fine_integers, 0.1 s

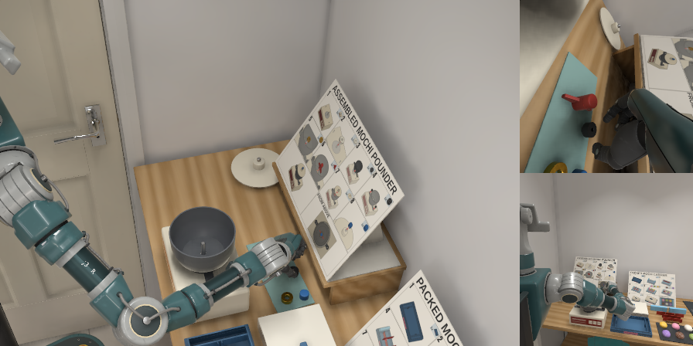R 614 -346 55, 40 -19 -90, 52 86 5, 21, tips 15 21 124, 16 72 125, 6 44 74, -10 41 66, -22 39 60. Base. Camera -42 -1171 1449, 39 58 -71, 85 -53 3
61425,-34588,5526,7370,25882,-1001,2142,1506,2129,12404,1559,7187,12510,609,4355,7405,-987,4054,6605,-2168,3892,5997,0,0,0

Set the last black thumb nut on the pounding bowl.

61812,-34261,2912,7367,25878,-1019,2163,1519,2114,12405,1548,7205,12512,649,4377,7400,-990,4056,6607,-2115,3969,5938,22,5,4
